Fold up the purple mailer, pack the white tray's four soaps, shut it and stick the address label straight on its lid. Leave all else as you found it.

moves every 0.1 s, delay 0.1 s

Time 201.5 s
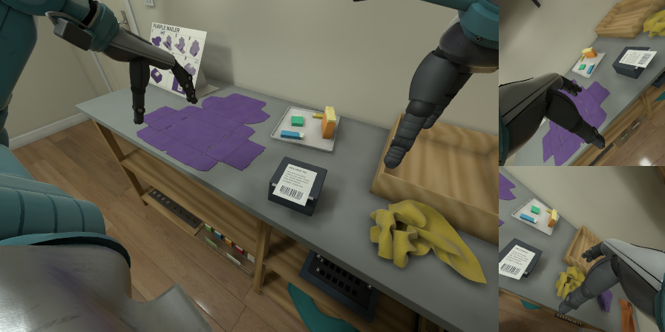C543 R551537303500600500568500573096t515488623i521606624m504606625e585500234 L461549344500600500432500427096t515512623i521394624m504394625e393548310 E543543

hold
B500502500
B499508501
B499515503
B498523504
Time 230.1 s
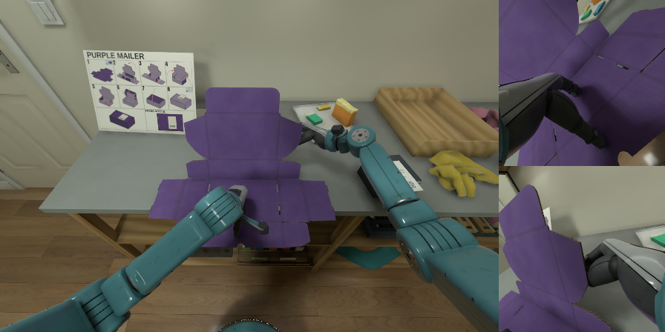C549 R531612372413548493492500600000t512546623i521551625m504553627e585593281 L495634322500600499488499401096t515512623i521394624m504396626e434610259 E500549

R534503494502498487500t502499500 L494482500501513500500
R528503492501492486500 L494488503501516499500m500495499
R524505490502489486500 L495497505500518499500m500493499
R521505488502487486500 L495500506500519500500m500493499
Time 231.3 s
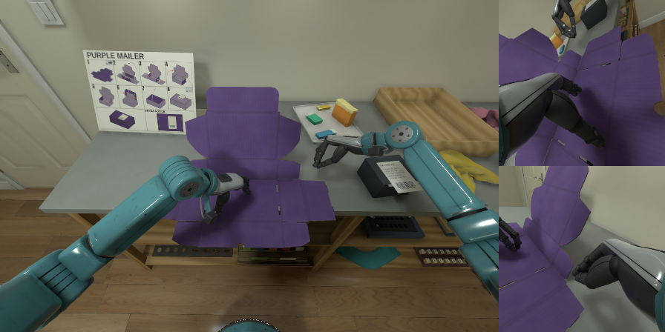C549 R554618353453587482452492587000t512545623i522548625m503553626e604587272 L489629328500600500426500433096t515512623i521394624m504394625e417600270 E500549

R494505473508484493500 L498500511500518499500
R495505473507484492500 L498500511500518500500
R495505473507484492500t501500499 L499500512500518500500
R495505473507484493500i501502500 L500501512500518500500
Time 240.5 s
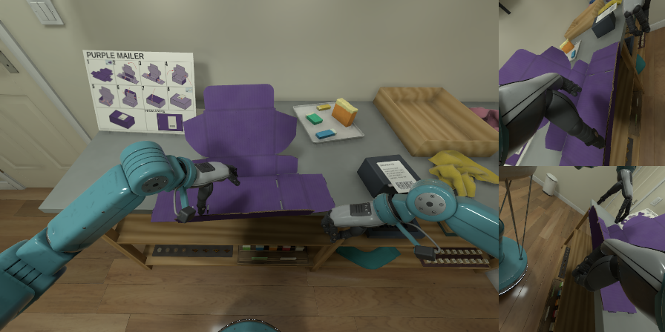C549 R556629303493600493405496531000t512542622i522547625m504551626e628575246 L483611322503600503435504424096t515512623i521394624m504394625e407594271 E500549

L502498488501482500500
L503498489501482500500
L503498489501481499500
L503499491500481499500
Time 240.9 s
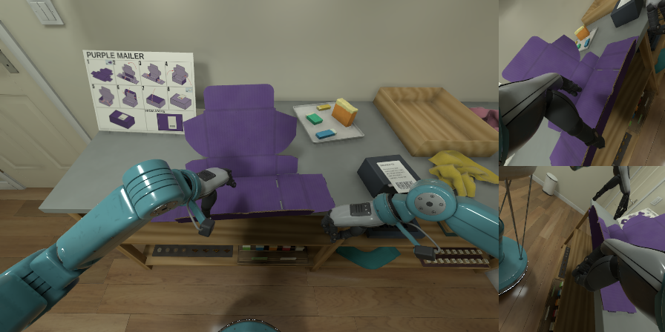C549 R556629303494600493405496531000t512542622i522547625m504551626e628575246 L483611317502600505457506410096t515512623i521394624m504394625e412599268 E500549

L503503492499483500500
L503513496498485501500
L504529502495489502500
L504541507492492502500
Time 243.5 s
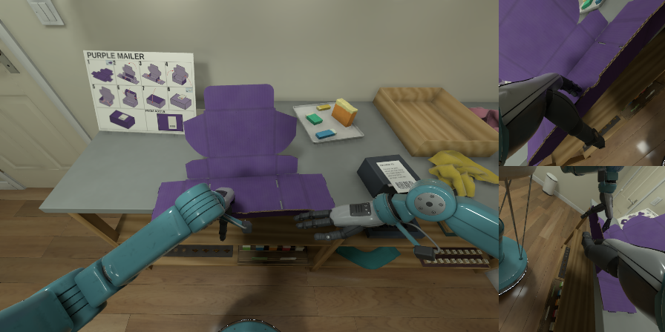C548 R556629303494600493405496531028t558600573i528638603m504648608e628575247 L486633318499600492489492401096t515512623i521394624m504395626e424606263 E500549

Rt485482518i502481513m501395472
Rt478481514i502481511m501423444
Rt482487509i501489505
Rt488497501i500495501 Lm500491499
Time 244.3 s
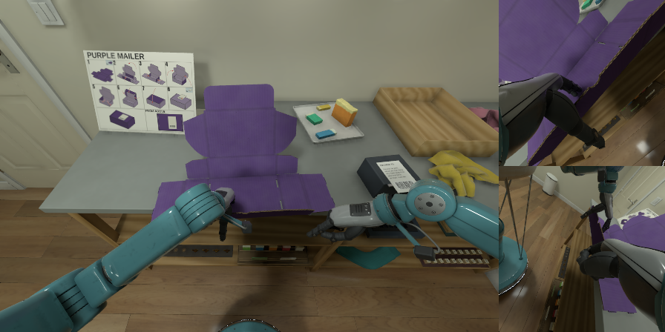C548 R556629303494600493405496531000t533579594i528606624m505540566e628575247 L486633318499600492489492401096t515512623i521394624m504395625e424606263 E500549

Ri500504497
R501503507500499500500i501504497
R506509525500495499500i501504497 Lm501489498
R508512541500493500500i501504497
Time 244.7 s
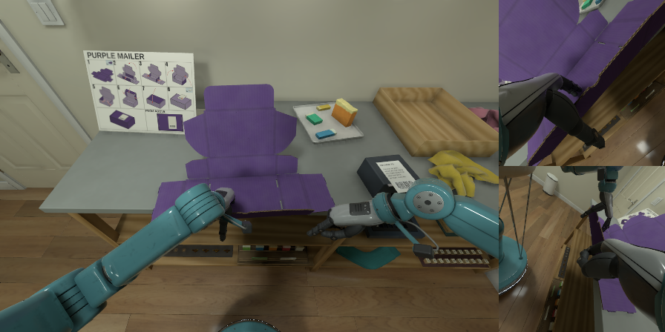C548 R556630305494600493405496530000t533578595i528606624m505540564e627575247 L486633318499600492489492401096t515512623i521394624m504394625e424606263 E500549

R506508548500493501500i500504497
R499501548501495502500i500504497
R489497545501496503500i500504497 Lm500494500
R479498540501496504500i501504497
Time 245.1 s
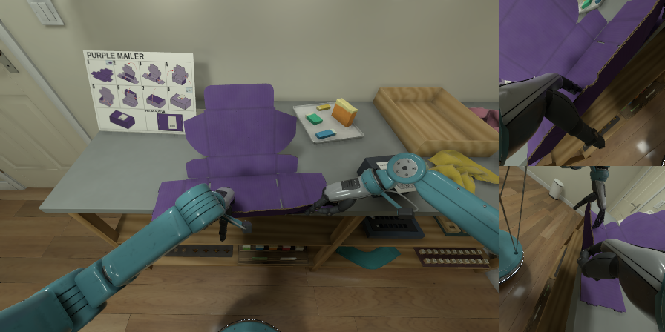C548 R558632324492599493402494521000t533578595i528606624m505540564e618583260 L486633318499600492489492401096t515512623i521394624m504386624e424606263 E500549

R468499532501495505500i501505496 Lm500501501
R461502521501495505500 Lm500504502
R457507506501495505500i500506495 Lm500505502
R462510496502496505500i500504496 Lm500507502
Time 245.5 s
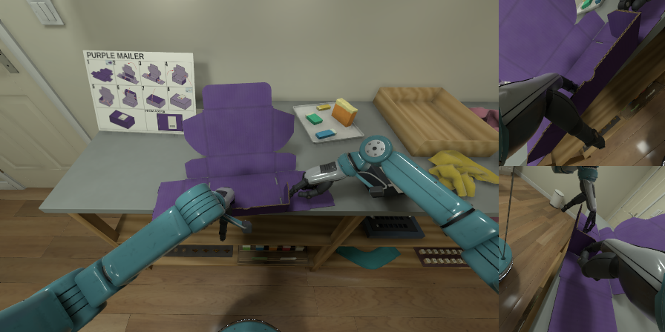C548 R544632335485599493402486514000t533578595i529607622m505540564e605586273 L486633318499600492489492401096t515512623i521394624m504385624e424606263 E500549

R477507495501498503500i500505497 Lm500508502
Ri501506497 Lm500509503
Ri500503500 Lm500511503
Lm500512503
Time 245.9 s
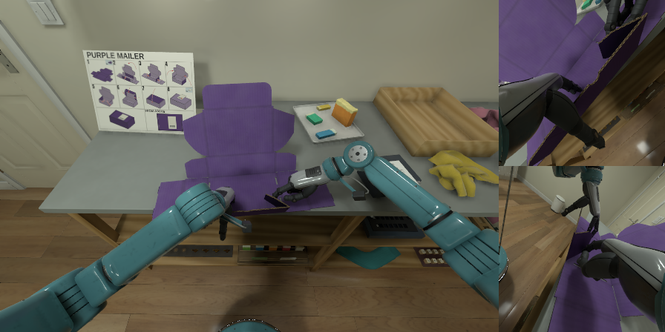C549 R535634333482598494402483511000t533578595i529612618m505540564e600590274 L486633319499600492489492401096t515512623i521394624m504387624e424606263 E500549

Ri500499501 Lm500513503
Ri500498501 Lm500514503
Ri501498501 Lm500515503
R505500504501500500500 Lm500516503
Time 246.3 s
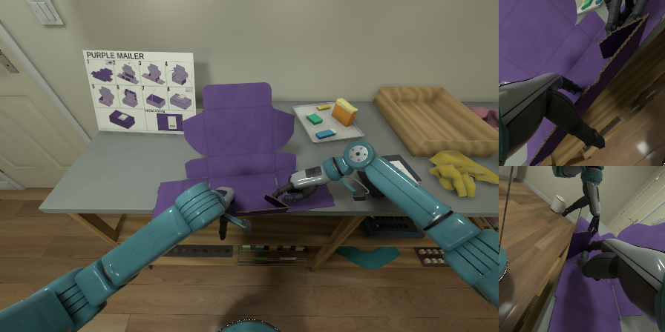C549 R535634333482598494402483511000t533578595i528612620m505540564e600590274 L486633319499600492489492401096t515512623i521394624m504388624e424606263 E500549

R519497516505500500500i501499501 Lm500515503
R534495526507500499500i501500500 Lm500514502
R544496524506500499500i500499501
R547498517 Lm500514502
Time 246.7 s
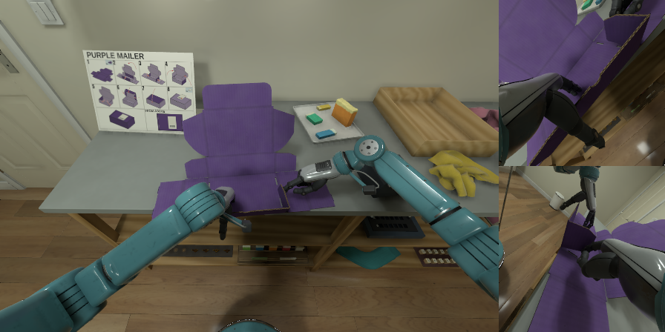C549 R545633341482598500402482510000t533578595i529611620m505540564e601588275 L486633319499600492489492401096t515512623i521394624m504393625e424606263 E500549

R544499514501503499500
R537499515500507498500
R527500519500512496500
R517500523499515495500 Lm500512503
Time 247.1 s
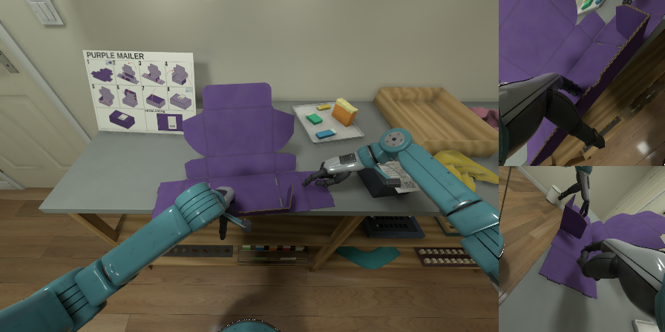C549 R562633347484599503403484516000t533578595i529610621m505540564e604584276 L486633319499600492489492401096t515512623i521394624m504394625e424606263 E500549

R509500528499516495500
R504500532499515495500
R497500538499513495500 Lm500511502
R489501540498510495500
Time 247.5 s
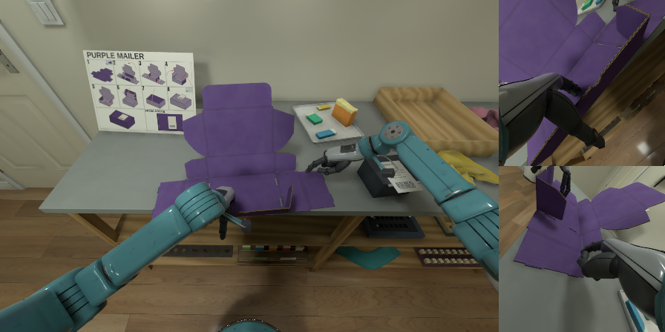C548 R566633359491600503408491537000t533578595i529610621m505540564e601581281 L486633319499600492489492401096t515512623i521394624m504394626e424606263 E500549

R479501532499507496500
R474501518500504497500
R476501498e499503498
R482498483501499500500e517511484 Lm500510502
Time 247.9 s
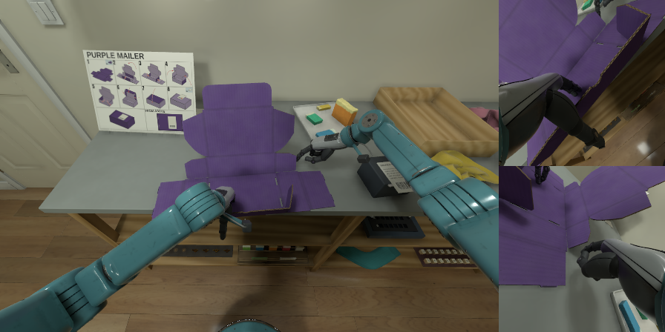C549 R558633370496600502411496545000t533578595i529610621m505540564e589577291 L486633319499600492489492401096t515512623i521394624m504395626e424606263 E500549

R492496469501497502500e530515473
R496495462501496503500
R491494462501495504500
R482494467501494504500 Lm500508501
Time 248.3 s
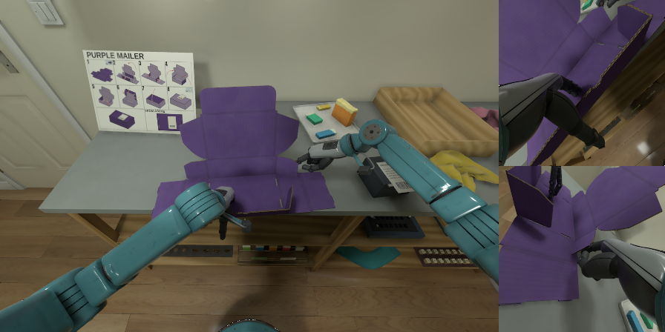C549 R554631357494600504409493542000t533578595i529610621m505540564e599582282 L486633319499600492489492401096t515512623i521394624m504396626e423606263 E500549

R472497475501494505500 Lm500507501
R465501484502494505500 Lm500506501
R460507496502493505500 Lm500505501
R464510504501493505500 Lm500504501
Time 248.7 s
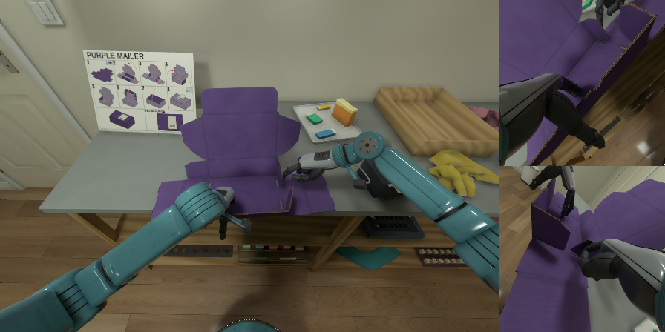C548 R542630348487599506407486534000t533578595i528609622m505540564e603586276 L486633319499600492489492401096t515512623i521394624m504397625e423606263 E500549

R478507505 Lm500504501
Ri501502499 Lm500503502
Lm500502502
Lm500502502
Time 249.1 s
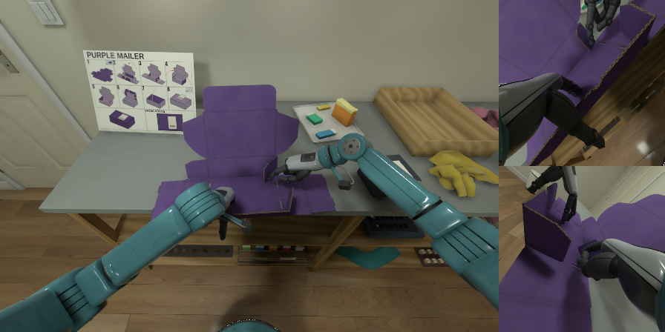C548 R534632349483598506406482529000t533578595i529609621m505540564e596588279 L486633319499600492489492401096t515512623i521394624m504396625e424606263 E500549

R500501501i500501500 Lm500502501
Lm500501501
hold
Lm500500501
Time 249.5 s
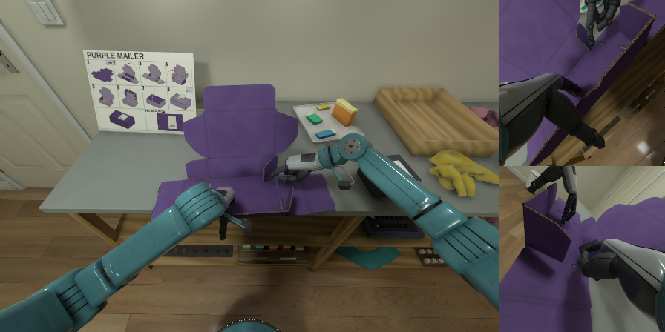C548 R534632349483598506406482529000t533578595i529610621m505540564e596588279 L486633319499600492489492401096t515512623i521394624m504396625e424606263 E500549

Ri499500500
R509500494500501500500 Lm500499501
R522499483500502500500
R535497480500501500500
R540495484500497501500 Lm500498501
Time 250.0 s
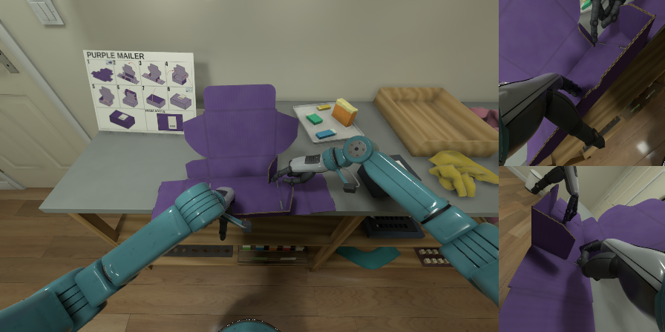C548 R538632346483598506406482531000t533578595i529610621m505540564e601588275 L486633319499600492489492401096t515512623i521394624m504396625e424606263 E500549

R543493493500493502500 Lm500498501
R545490502500490502500
R538489505500494501500
R524491503498503499500 Lm500497501
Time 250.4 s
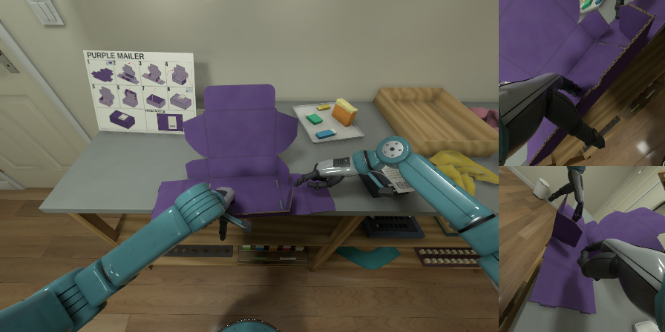C548 R556629342481598505405480523000t533578595i528610621m505540564e609585270 L486633319499600492489492401096t515512623i521394624m504395626e424606263 E500549

R514493501497511497500e514491492
R508494500497516496500
R505494500498518496500 Lm500496500
R503494500498518497500
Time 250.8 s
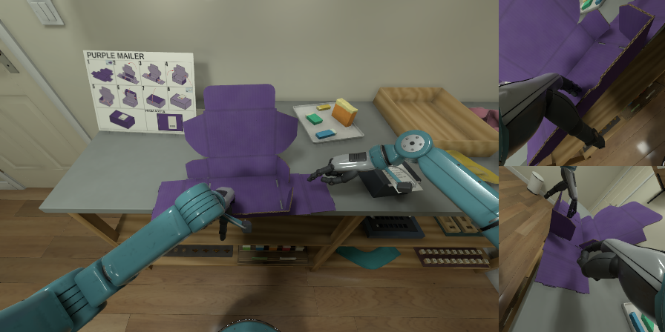C548 R564625343484599505407484534000t533578595i528610621m505540564e614581268 L486633319499600492489492401096t515512623i521394624m504395626e424606263 E500549

R503493500497517497500
R503493501497517497500 Lm500496500
R502494501498518497500
R502494501498518496500 Lm500495500
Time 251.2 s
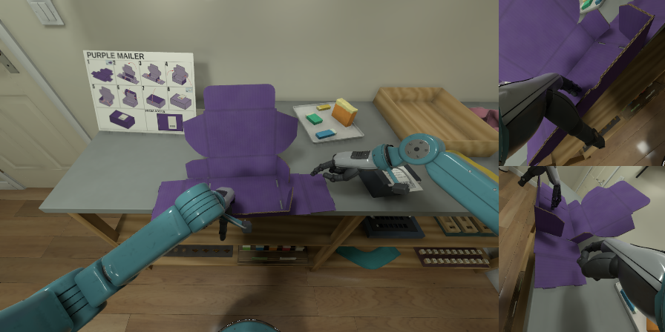C548 R565622343490599504419490557000t533578595i528610621m505540564e619579264 L486633318499600492489492401096t515512623i521394624m504395625e424606263 E500549

R501494501497517496500
R501494503497517497500
R500494503497518497500
R500493504498518497500 Lm500495500
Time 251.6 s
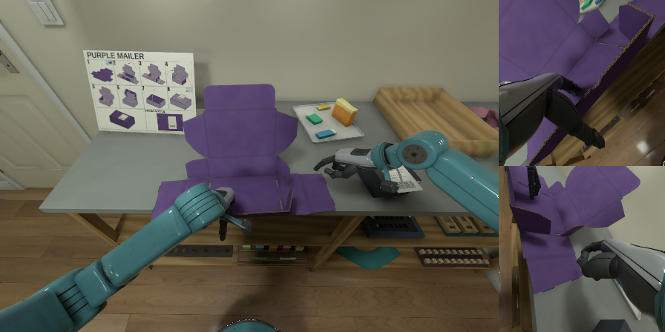C548 R566620343497600503435496576000t533578595i528610621m505540564e620577263 L486633318499600492489492401096t515512623i521394624m504394625e424606263 E500549

R500495503498513497500
R500498502499506499500 Lm500494500
hold
hold
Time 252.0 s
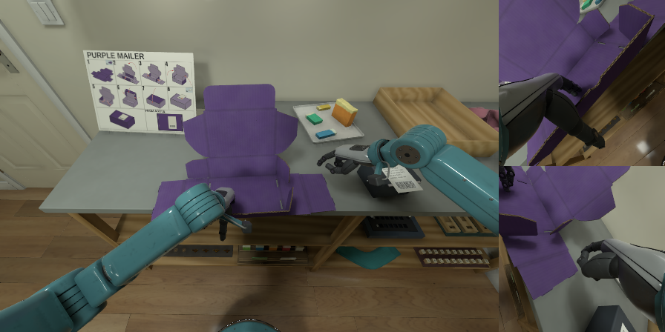C548 R566617343500600500450500587000t533578595i528610621m505540564e619578264 L486633318499600492489492401096t515512623i521394624m504394625e424606263 E500549

hold
Rt500499501
Rt499486514i498499501m500498510
Rt495459529i495497502m500508538 Lm500494500
Rt490436530i494495503m499536556
Rt487432517i495494503m500559549
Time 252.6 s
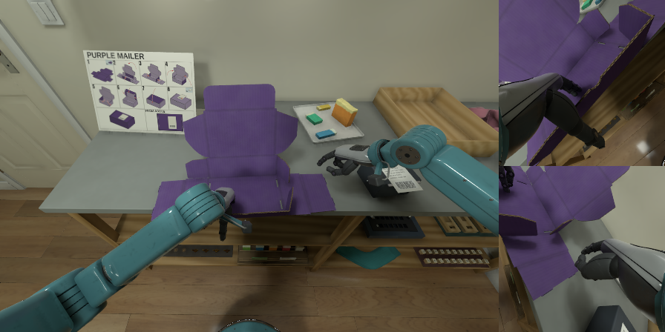C548 R566617343500600500450500587000t532565608i526610622m504538577e619578264 L486633318499600492489492401096t515512623i521394624m504394625e424606263 E500549

Rt487449503i497498501m500552525 Lm500493500
Rt491470497m499530506
Rt495483497m499516500
Rm499511500
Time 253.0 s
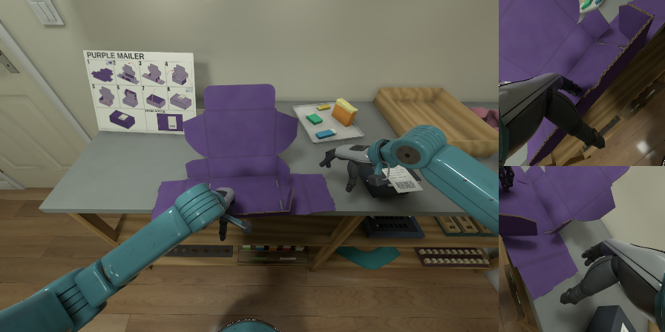C548 R566617343500600500450500587089t517497625i521606624m505595625e619578264 L486633318499600492489492401096t515512623i521394624m504394626e424606263 E500549

Lm500493499
Rt499498499
hold
Rt500499500
hold
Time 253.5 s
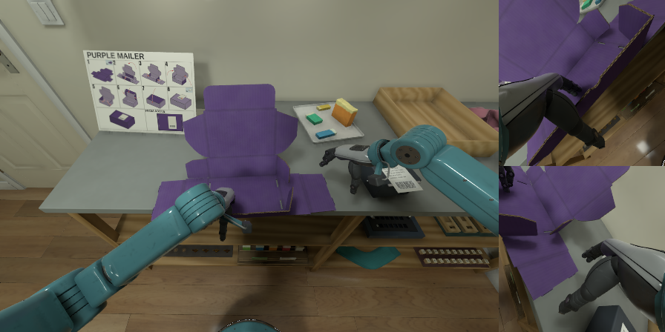C548 R566617343500600500450500587096t515488623i521606624m504606626e619578264 L486633318499600492489492401096t515512623i521394624m504394625e424606263 E500549

R498502505499503499500t500504501i500496501m500496499
R491505512498510499500t500509502i500497501m500499500
R485508519497516499500t500505501i500497501
R482509523497519499500t500504500i500495500m500496500
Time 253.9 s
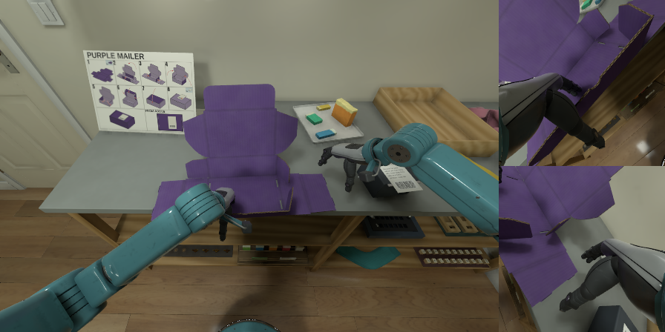C548 R564619346501600499459502591096t515493624i521603625m504604625e617579266 L486633318499600492489492401096t515512623i521394624m504394625e424606263 E500549

R483510523497519499500t500505500i500494500m500489500
R484513522497518499500t500505500m500489500
R486516519497516499500t500506500i500496500m500495500 Lm500493500
R491519512498511499500
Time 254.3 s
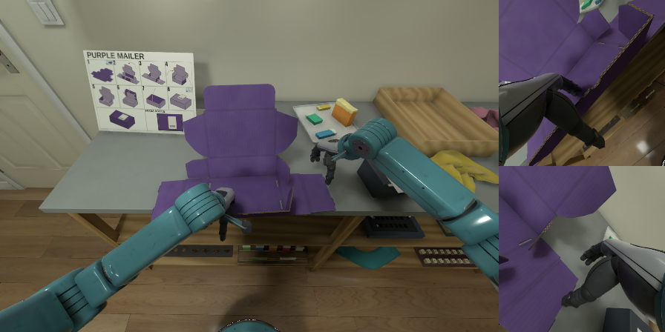C548 R557623355501600493484507599082t515499624i521597625m504595625e605584276 L486633318499600492489492401096t515512623i521394624m504394625e424606263 E500549

R495521505499506499500t500515501i500489501m500495500
R499521501t500501500i500497500m500497500
R500519497
R501513492500500500500
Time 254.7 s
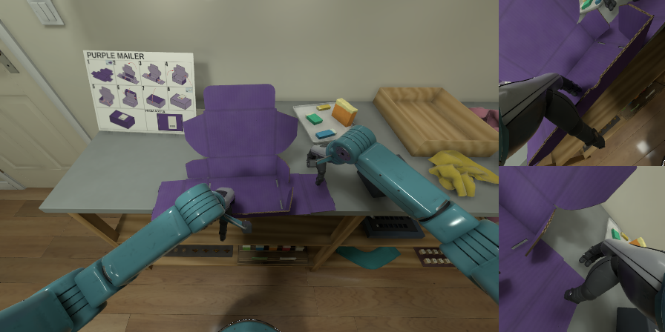C548 R555631357501600492492508599069t515507625i521590626m504591625e599587278 L486633318499600492489492401096t515512623i521394624m504394625e424606263 E500549

R501507487
R503503483500502500500 Lm500492499
R503502483500503500500
R504501484500503500500
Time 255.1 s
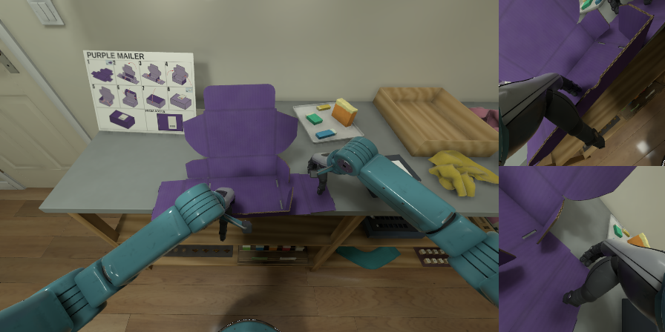C548 R556634351501600492494508600075t515502624i521592625m504592625e601590273 L486633318499600492489492401096t515512623i521394624m504394625e424606263 E500549

R503502486499502500500
Lm500496500
R500496499i500499500m501496500
R500480506e501490510 Lm500499501
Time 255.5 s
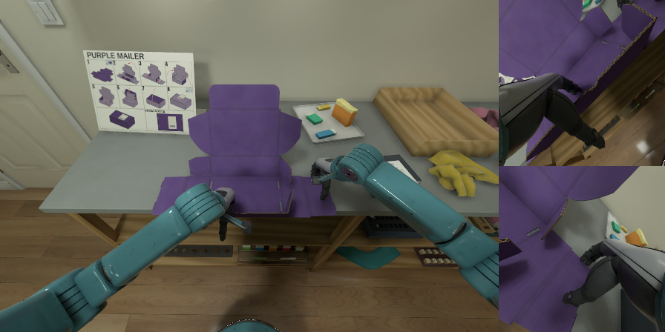C548 R557633346501600492497508600077t515502624i521593625m504595625e604590269 L486633318499600492489492401096t515512623i521394624m504389624e424606263 E500549

R500471510i500498500m501495500 Lm500500501
R500481508i500499500m500498500 Lm500501501
R499495503m500501500
Lm501502501
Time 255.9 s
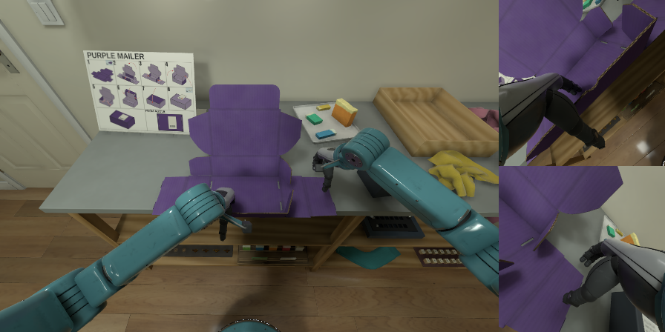C548 R557625349501600492497508600074t515502624i521591625m504590625e604587273 L486633319499600492489492401096t515512623i521394624m504389624e424606263 E500549

Lm501503501
Lm501504502
hold
Lm500505502
Lm500505502
Lm500506502
hold
Lm500507502
R501500499t500499500i500501500m500501500
R507498489501493500500 Lm500508502
R514496478502486501500
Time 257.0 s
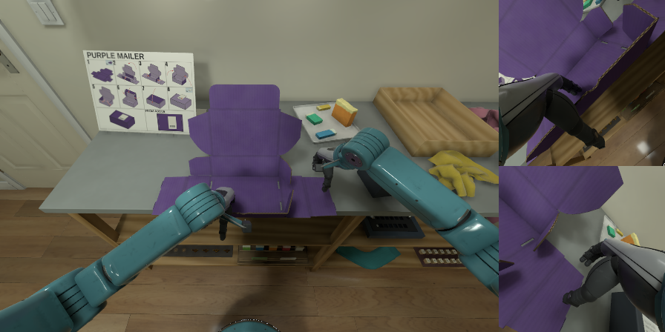C548 R557625349501600492496508600075t515502624i521591625m504592625e604587273 L486633319499600492489492401096t515512623i521394624m504391625e424606263 E500549

R518495471502482501500i500501500 Lm500508502
R518495470502481501500t500499500i500501500m500501500 Lm500509502
R518495471502480501500
R518495473502480501500t500498500i500501500m500502500 Lm501510502
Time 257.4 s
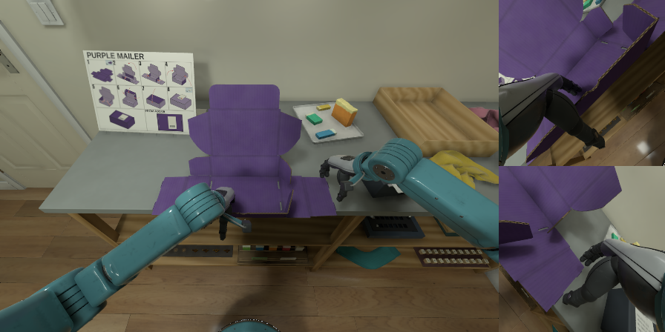C548 R564624338502600495473505596076t515501624i521593625m504593625e617582262 L486633319499600492489492401096t515512623i521394624m504391625e424606263 E500549

R518496474502481501500i500501500m500501500
R517496475502481502500t500498500i500502500m500502500
R516499477503481503500i500502500 Lm500510502
R515501481504482503500t500499500i500502500m500502500 Lm500511503
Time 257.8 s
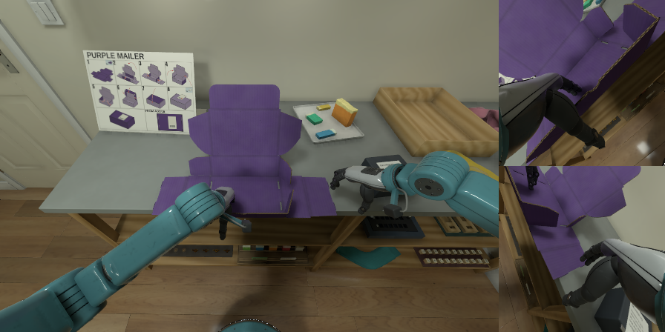C549 R571622327501600499447501585080t515499624i521594625m504594625e629571250 L486633319499600492489492401096t515512623i521394624m504392625e424606263 E500549

R514504484505482504500t500498500i500503500m500503500
R513507487506483505500i500502500m500502500
R512510490507484506500t500496500i500504500m500504500 Lm500512502
R511511493507484507500t500498500i500501500m500502500
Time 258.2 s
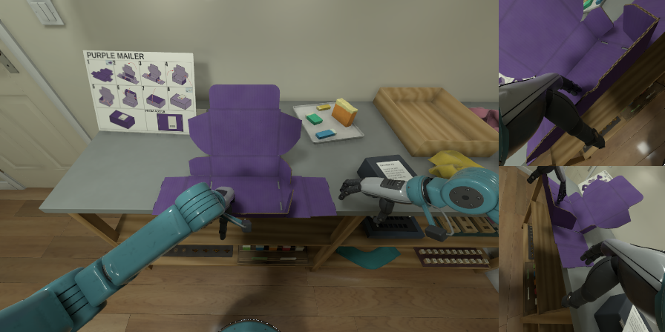C548 R577623320495600507427491568085t515497624i521597625m504597625e634560242 L486633319499600492489492401096t515512623i521394624m504392625e424606263 E500549

R510512495508484507500t500495500i500504500m500505500
R510512495508484507500t500498500i500501500m500502500 Lm500512502
R508512495508483507500t500496499i500505499m500505500 Lm500512502
R507512496508484508500t500499500i500502500m500502500
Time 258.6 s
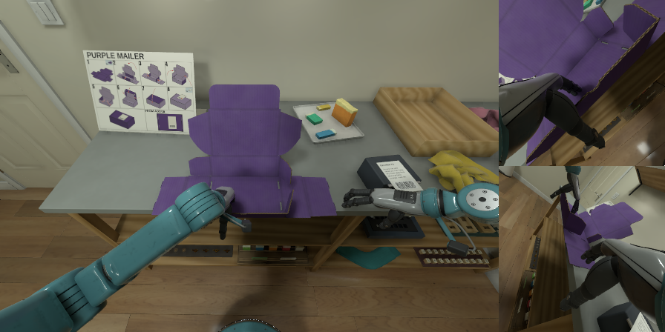C549 R581628317482597515416477548094t515492624i521601625m504601625e635560239 L486633319499600492489492401096t515512623i521394624m504393625e424606263 E500549

R506512496508486507500t500497499i500503499m500503500
R506512496508488507500t501500500i500499500m499500500 Lm500513502
R505513497507492506500m500499500
R505515498505495506500t500503501m500498500
